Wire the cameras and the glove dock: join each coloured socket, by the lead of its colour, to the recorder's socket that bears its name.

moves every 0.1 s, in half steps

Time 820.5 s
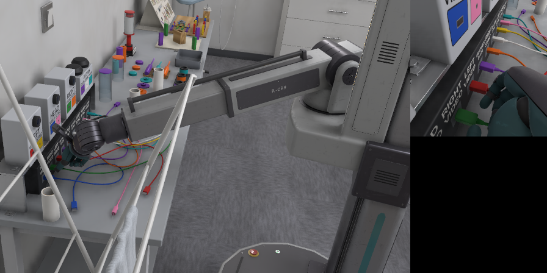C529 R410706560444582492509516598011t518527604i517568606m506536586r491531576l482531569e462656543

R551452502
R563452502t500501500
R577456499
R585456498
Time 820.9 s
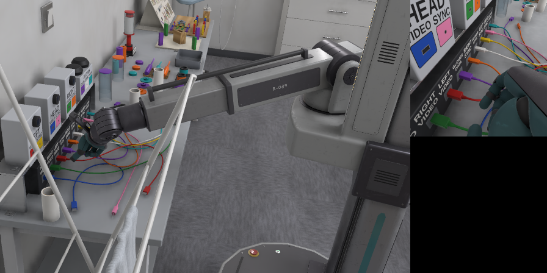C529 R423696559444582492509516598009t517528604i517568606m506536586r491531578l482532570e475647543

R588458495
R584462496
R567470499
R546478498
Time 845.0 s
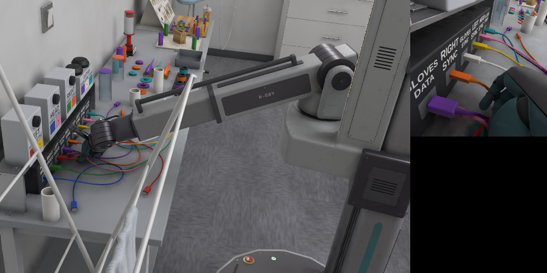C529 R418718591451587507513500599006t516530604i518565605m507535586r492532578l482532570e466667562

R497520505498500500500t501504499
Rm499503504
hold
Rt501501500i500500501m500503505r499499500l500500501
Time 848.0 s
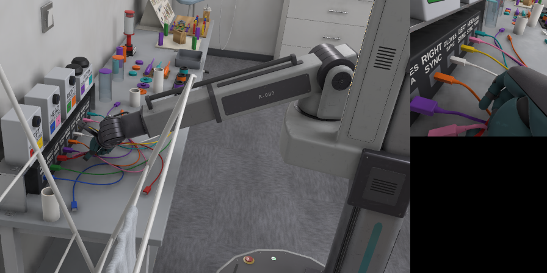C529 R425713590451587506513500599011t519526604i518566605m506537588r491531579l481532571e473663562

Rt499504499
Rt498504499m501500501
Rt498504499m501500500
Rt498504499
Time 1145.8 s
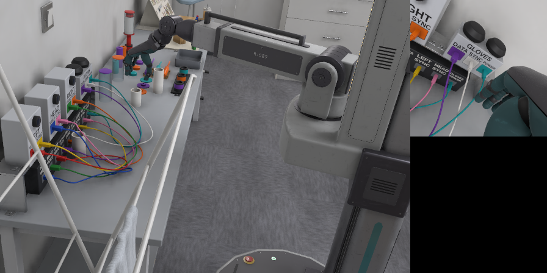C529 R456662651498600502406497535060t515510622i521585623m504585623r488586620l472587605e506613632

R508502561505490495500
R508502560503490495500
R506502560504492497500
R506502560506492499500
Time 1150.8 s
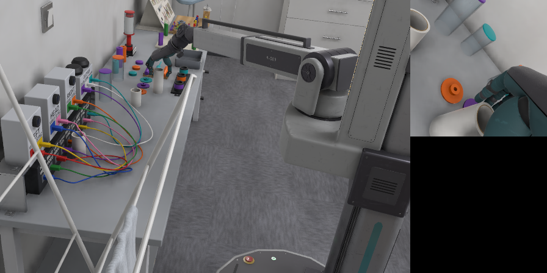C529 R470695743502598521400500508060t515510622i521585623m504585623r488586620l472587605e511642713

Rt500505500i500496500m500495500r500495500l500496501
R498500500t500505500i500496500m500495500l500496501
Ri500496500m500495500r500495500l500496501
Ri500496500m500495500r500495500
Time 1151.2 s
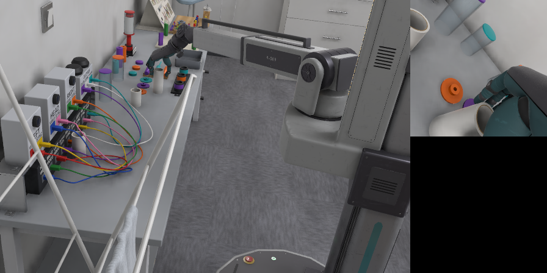C529 R470695743502598521400500508049t515515622i521580623m504579623r488580620l472581606e511642713

Rt500501500i500496500m500495500r500495500
Rt500502500i500495500m500495500r500495500l500496501
Rt500503500i500495500m500495500r500495500l500495501
Rt500503500i500494500m500495500r500495500
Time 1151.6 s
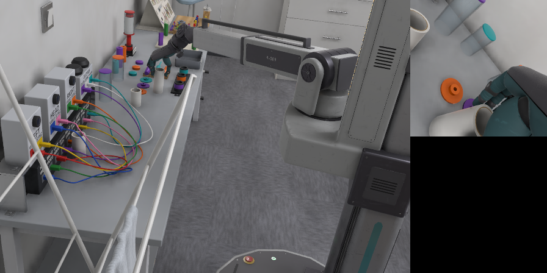C529 R470695743502598521400500508042t515517622i521574623m504573623r488574620l472577607e511642713

Rt500503500i500494500m500498500r500495500l500495501
Rt500499500i500494500m500501500r500495500l500495500
Rt500503499i500498499m500499499r500494500l501494500
Rt500509498i500497499m500497499l501495500
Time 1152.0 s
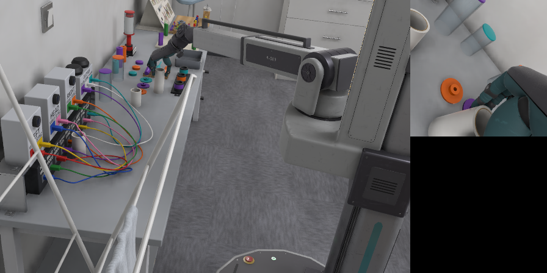C529 R470695743502598521400500508040t515517622i521571623m504572623r488567620l472570608e511642713

Rt501514497i500496499m500496499
Rt501510499l500498500
hold
Ri500494499m500496499
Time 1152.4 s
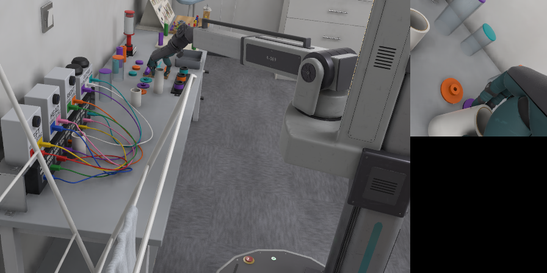C529 R470695743502598521400500508037t515520622i521571623m504572623r488566620l473568608e511642713

hold
Rt500508498
R500488500t500509498
R500468500
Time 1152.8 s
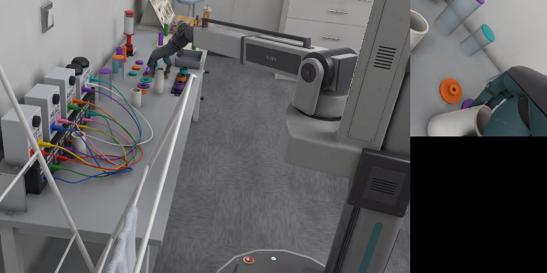C529 R470694743502598521400500508037t515520622i521571623m504572623r488566620l473568608e511641713

R498448500t501509498
R498434500m500496499
R498426498i499494499
R499426494t501510498
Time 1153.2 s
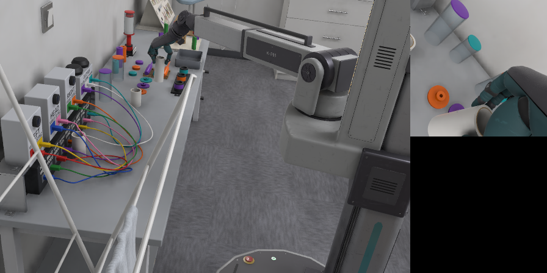C529 R470679743501598521400500508036t516520622i521571623m504571623r488566620l473568608e511630713

R497428480t501511498
R493430461500498500500t500512497i500492499m500495499r500499500l500499500
R491442437500494500500
R489458413500492500500
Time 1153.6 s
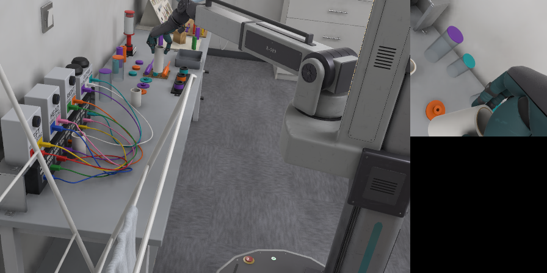C529 R469666733501598521400500506036t515520622i521570623m504571623r488565620l473567608e511617706

R487470399500492500500
R484474393500492500500
R486476393498492500500
R486478393498492500500
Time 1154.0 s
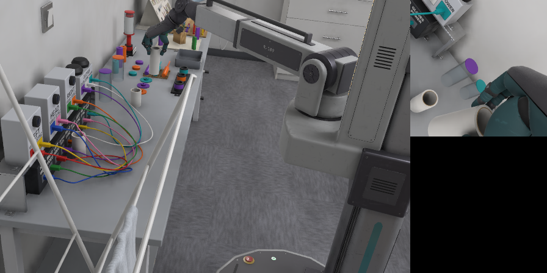C529 R466660710499598521400499500036t515520622i521570623m504571623r488565620l473567608e511612686

R486478393500492500500
R486478393500492498500
R484480395498490498500
R484486395498490500500
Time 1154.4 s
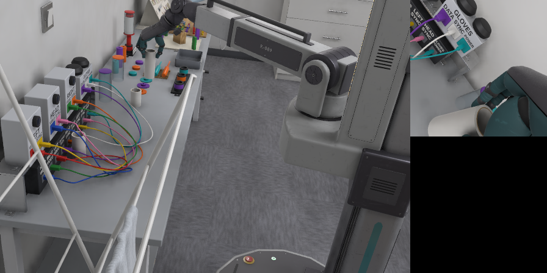C529 R463656687499598521400500493036t515520622i521570623m504571623r488565620l473567608e510608667

R483492399498488500500
R482498406498488500500
R481504410498488500500
R481510412500486500500
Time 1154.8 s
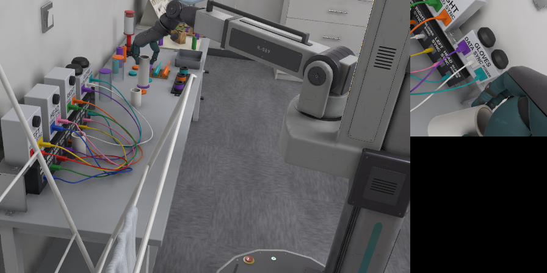C529 R459656666497598521401500485036t515520622i521570623m504571623r488565620l473567608e508608650

R481514412500484500500
R482516414498484500500
R480516414498484500500
R480516414498484500500
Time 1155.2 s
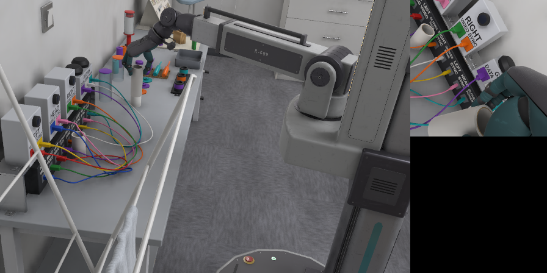C529 R455659647494598520404500473036t515520622i521570623m504571623r488565620l473567608e506610637

R483514420500486500500
R485512434500488500500t501511498m501494498
R491506457498492500500
R495502483
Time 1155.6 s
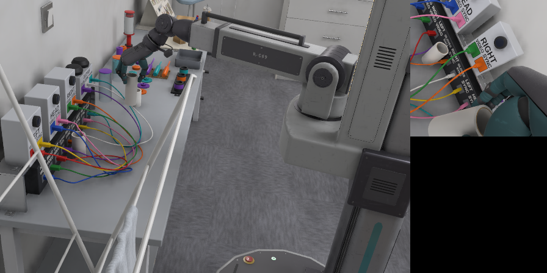C529 R453661635493598520406500466036t515520622i521570623m504571623r488565620l473567608e504612627

hold
hold
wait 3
R501500504
hold
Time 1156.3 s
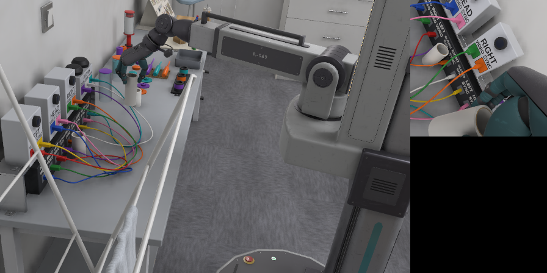C529 R453661635492598519406499466036t515520622i521570623m505571622r488565620l473567608e504612627

hold
hold
R496518501502500498500
R494538499
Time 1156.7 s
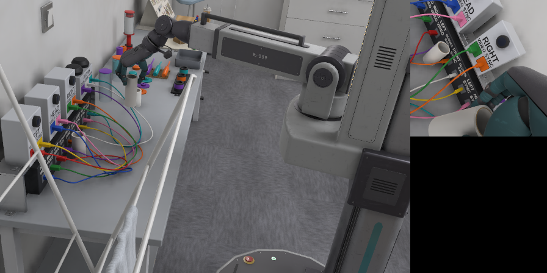C529 R452664635493598520406501466036t515520622i521570623m505571622r488565620l473567608e503613627

R492548499504500497500
R494550499
R496550501502500500500
R498550500
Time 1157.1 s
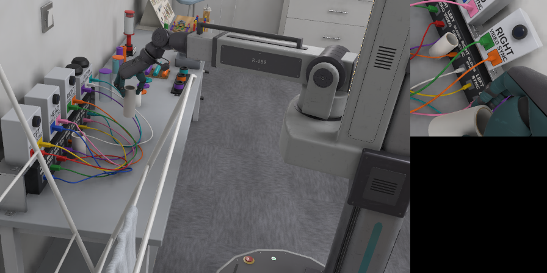C529 R451673635494597522406502466036t515520622i521570623m505571622r488565620l473567608e502622626

R500550500
R500548502
R500548502
R500548502
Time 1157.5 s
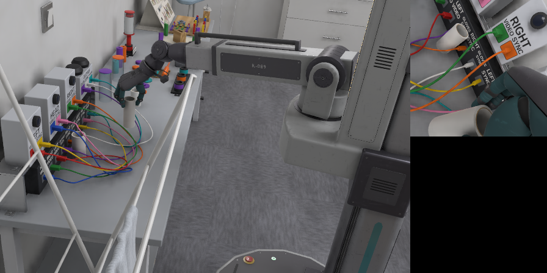C529 R451684635494597522406502466036t515520622i521570623m505571622r488565620l473567608e502630626

R498546500
R498542500
R500530500
R500522502
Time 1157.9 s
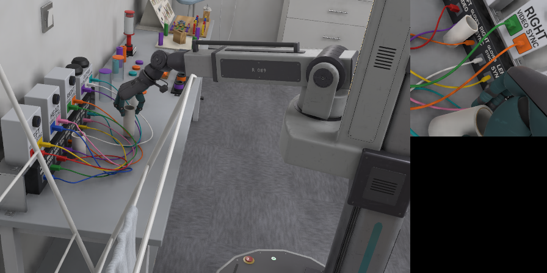C529 R451693635494597522406502466036t515520622i521570623m505571622r488565620l473567608e501638626

R500516502
R500514502
hold
R498502500
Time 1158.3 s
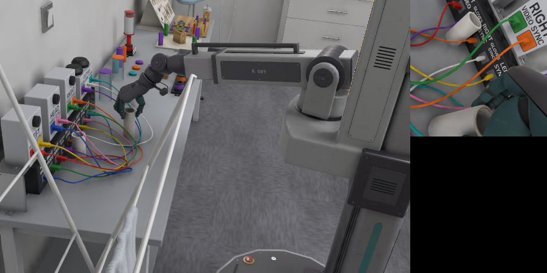C529 R451695635494597522406502466036t515520622i521570623m505571622r488565620l473567608e501640626

R498500500
hold
Rt501509498i500495499m500496499
R500502502t500503500i500498500m500499500
Rt500499500i500501500m500501500
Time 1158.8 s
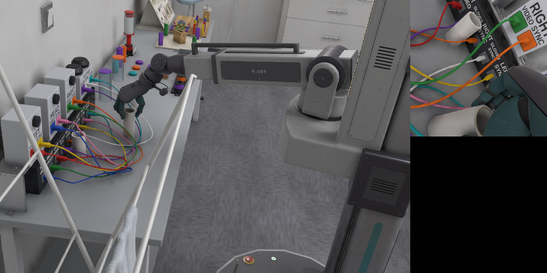C529 R451696635494597522406502466037t516519622i521571623m505571623r488565620l473567608e501640626

Rr500501500l500501500
Rt500499500i500501500m500501500r500502500l500502500
Ri500501500m500501500
R498498500t500497500i500503500m500503500r500504500l500504500
R498486500t500494500i500508500m500507500r500508500l500509500
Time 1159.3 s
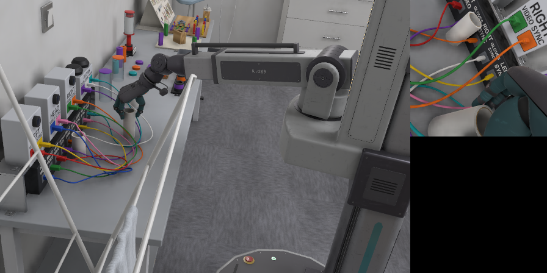C529 R451695635494597522406502466041t515517622i521573623m504573623r488567620l472569608e501640626

R500470502t500492500i500511500m500510500r500514500l500514498
R500458502i500510500m500509500r500515500l500514498
R501450504t500497500r500512500l500510498
R507448507
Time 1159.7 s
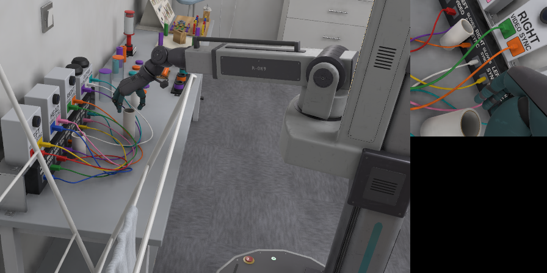C529 R451689635494597522406502466059t515510622i521584623m504583623r488582620l472583606e502633626

R518444513m500501500
R535438525
R546430535
R553426540t500501500
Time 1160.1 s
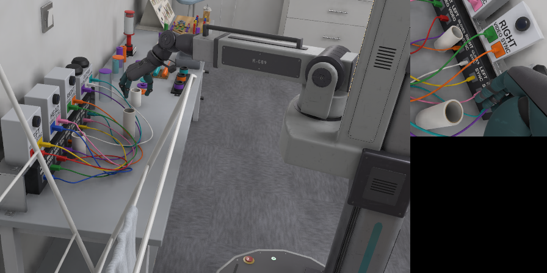C529 R457676639494597522406502466060t515509622i521585623m504584623r488586620l472586605e508622630

R553428540
R553430540
R551432538
R539446530
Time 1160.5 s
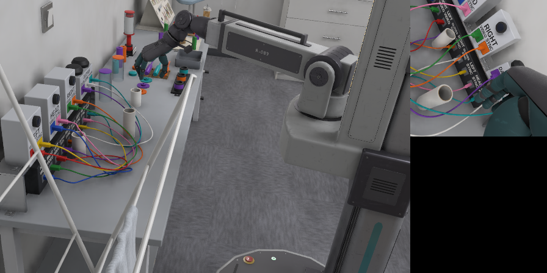C529 R470658648493597522406501466060t515510622i521585623m504585623r488586620l472586605e519610635

R528462522
R512480512
R503494506
hold
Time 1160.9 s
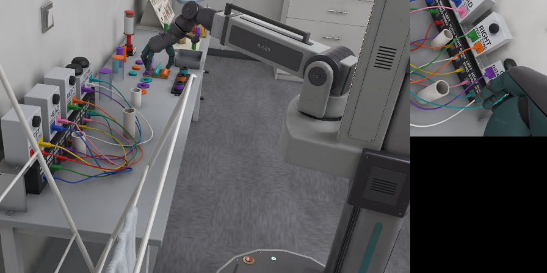C529 R474653650494597522406501466060t515510622i521585623m504585623r488586620l472586605e522605637

hold
hold
hold
hold
